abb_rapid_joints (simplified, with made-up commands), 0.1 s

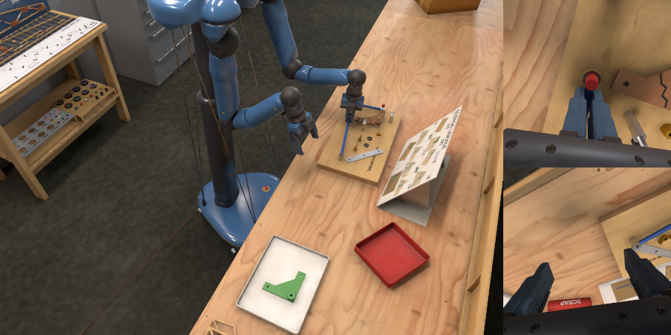R joints 0 -7 140 0 -112 18, 411 -215 169, 35 0 -93, 28 95 10, 94. L joints -13 15 94 0 -109 -71, 511 118 59, 0 0 -100, 99 11 0, 10. Torso joints 838. Base. Camera 689 -1324 1286, -29 61 -74, 92 39 -3
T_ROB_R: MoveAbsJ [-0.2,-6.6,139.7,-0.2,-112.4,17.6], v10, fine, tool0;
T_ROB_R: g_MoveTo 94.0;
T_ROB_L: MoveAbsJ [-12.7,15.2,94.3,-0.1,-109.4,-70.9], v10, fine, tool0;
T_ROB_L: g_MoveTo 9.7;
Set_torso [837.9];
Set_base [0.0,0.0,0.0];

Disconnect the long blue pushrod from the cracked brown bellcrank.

T_ROB_L: MoveAbsJ [-11.4,13.9,94.0,2.7,-106.7,-71.4], v150, fine, tool0;
T_ROB_L: g_MoveTo 0.0;
